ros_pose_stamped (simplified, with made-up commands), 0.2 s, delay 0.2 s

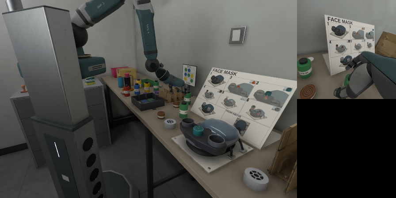R 335 -440 138, 46 -4 -89, -4 -100 3, 40, tips 15 9 124, 15 84 125, 6 44 74. Base. Camera -492 -613 420, 85 38 -36, 40 -92 -3
pose: {position: {x: 0.3350, y: -0.4401, z: 0.1380}, orientation: {x: 0.971, y: -0.017, z: 0.238, w: 0.018}}
gripper: {position: 0.0401}
thumb: {thumb_x: 0.0151, thumb_y: 0.0088, thumb_z: 0.1243}
index: {index_x: 0.0153, index_y: 0.0843, index_z: 0.1255}
middle: {middle_x: 0.0062, middle_y: 0.0435, middle_z: 0.0743}
base: {forward: 0.0000, left: 0.0000, turn_left: 0.000}

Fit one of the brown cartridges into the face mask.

pose: {position: {x: 0.4016, y: -0.4140, z: 0.0911}, orientation: {x: 0.964, y: 0.013, z: 0.267, w: -0.004}}
gripper: {position: 0.0404}
thumb: {thumb_x: 0.0152, thumb_y: 0.0087, thumb_z: 0.1247}
index: {index_x: 0.0153, index_y: 0.0845, index_z: 0.1255}
middle: {middle_x: 0.0060, middle_y: 0.0435, middle_z: 0.0747}
base: {forward: 0.0001, left: 0.0000, turn_left: 0.000}
